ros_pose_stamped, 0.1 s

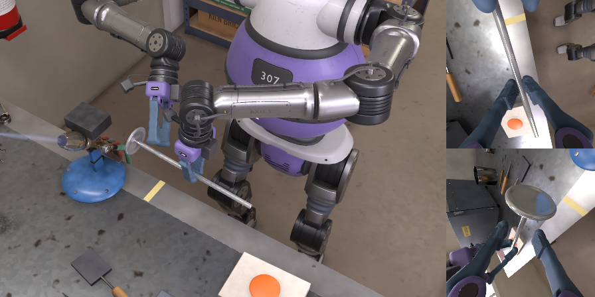R 537 -85 188, 70 36 -62, -64 -8 -76, 42. L 560 23 165, 0 -8 -100, -100 0 0, 8. Camera 1179 477 1081, -57 -35 -74, -53 85 1
right_pose: {position: {x: 0.5367, y: -0.0846, z: 0.1882}, orientation: {x: -0.710, y: 0.552, z: -0.182, w: 0.397}}
right_gripper: {position: 0.0416}
left_pose: {position: {x: 0.5599, y: 0.0231, z: 0.1651}, orientation: {x: 0.707, y: -0.706, z: 0.028, w: 0.027}}
left_gripper: {position: 0.0084}

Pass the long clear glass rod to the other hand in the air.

right_pose: {position: {x: 0.5500, y: -0.0776, z: 0.1752}, orientation: {x: -0.710, y: 0.552, z: -0.182, w: 0.398}}
left_pose: {position: {x: 0.5597, y: 0.0232, z: 0.1656}, orientation: {x: 0.707, y: -0.706, z: 0.029, w: 0.028}}
left_gripper: {position: 0.0061}
